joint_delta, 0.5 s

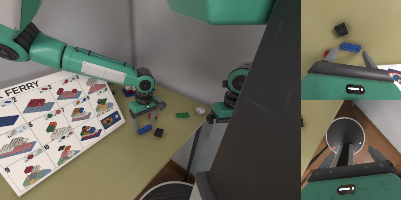R joints -37 16 -40 126 -12 -88 41, 124 -102 108, 0 0 -100, 0 -100 0, 110. L joints 35 39 -101 110 30 -69 -64, 279 154 39, 1 1 -100, -48 88 0, 80. Torso joints 857. Base. Camera -204 190 491, 82 -11 -56, -12 -99 1

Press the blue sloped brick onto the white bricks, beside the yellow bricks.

L496488489467494525501500 B500500500
